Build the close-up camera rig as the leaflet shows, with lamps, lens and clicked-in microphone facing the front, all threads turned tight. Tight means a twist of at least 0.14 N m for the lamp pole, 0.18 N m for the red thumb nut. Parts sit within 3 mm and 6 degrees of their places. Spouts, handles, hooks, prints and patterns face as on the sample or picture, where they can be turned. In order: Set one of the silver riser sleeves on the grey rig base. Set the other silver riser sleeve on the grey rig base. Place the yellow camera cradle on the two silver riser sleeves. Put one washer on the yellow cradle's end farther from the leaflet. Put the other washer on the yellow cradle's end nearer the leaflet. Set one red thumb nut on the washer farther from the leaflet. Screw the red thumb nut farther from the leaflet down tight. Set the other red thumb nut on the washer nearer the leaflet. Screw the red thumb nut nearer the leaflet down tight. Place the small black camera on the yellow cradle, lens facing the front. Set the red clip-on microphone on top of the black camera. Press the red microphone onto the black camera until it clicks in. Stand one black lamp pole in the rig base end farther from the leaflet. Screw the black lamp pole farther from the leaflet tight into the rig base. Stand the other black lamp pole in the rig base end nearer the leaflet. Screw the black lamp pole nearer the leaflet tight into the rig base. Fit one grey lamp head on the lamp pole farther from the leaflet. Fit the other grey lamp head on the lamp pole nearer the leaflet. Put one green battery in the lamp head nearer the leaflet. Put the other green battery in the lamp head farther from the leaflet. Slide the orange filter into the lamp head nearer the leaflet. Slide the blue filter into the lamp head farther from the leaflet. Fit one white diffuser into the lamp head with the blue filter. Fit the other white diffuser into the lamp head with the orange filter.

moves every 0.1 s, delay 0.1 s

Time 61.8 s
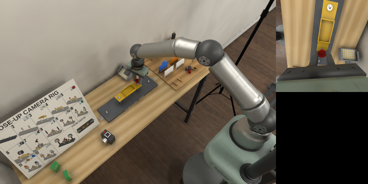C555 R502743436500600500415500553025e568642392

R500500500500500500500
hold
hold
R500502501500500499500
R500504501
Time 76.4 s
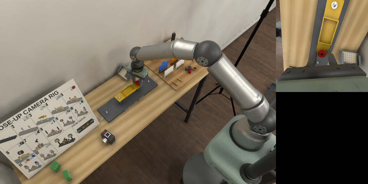C555 R502746437501600500404501529035e568644395

R500500500500446500500
R500500500500446500500
R500500500500451500478
R500500500500470500500
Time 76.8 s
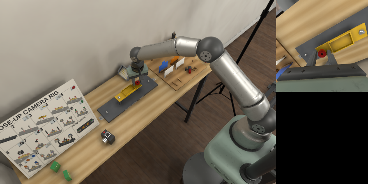C555 R502746437500600501413501452033e572644400

R500500500500490500500
hold
hold
hold
R500500500499523500500
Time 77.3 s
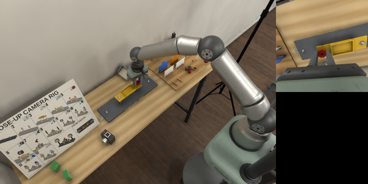C555 R502746437500600501417501444026e573644401

R500500500500546500500e491499487
R500500500500553500500
R500500500500553500500
R500500500500553499500
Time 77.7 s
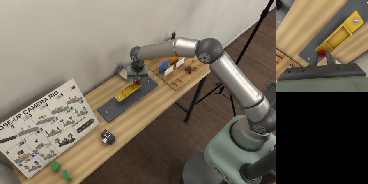C555 R502746437500600500401500516025e569643396

R500500500500553499500
R500500500500553500500e490501484
R500500500500554499500
R500500500500554499500
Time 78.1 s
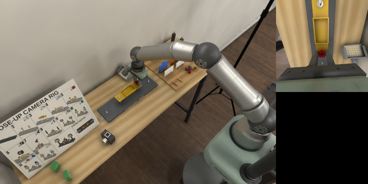C555 R502746437501600500444501583025e565644389

R500500500500553500500
R500500500500553500500
R500500500500554500500
R500500500500554500500
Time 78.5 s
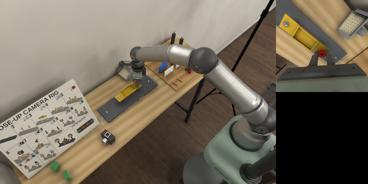C555 R502746437500600499523501597025e562645384

R500500500500553500500e490505485
R500500500500553500500
R500500500500553500500
R500500500500553500500
